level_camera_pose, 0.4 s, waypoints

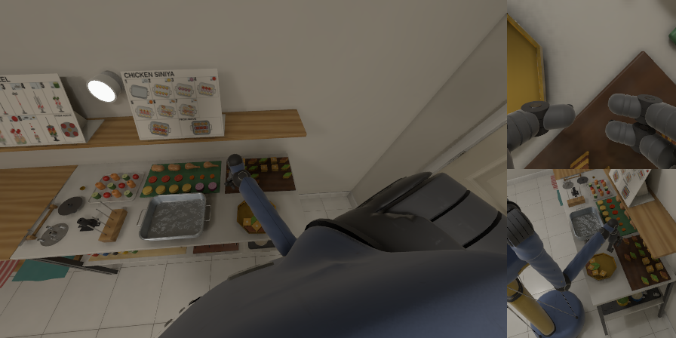R -92 896 544, 0 100 -1, -68 0 74, 31, tips 0 -28 158, 15 26 160, -15 26 160. Base. Head -29 52. Camera 949, 0 79 62, 100 0 0
R477724386500600499432500574031t500500500i500500500m500500500 B500500500 E500500

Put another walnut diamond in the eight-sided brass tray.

R462726414500600500456500590031 E501500
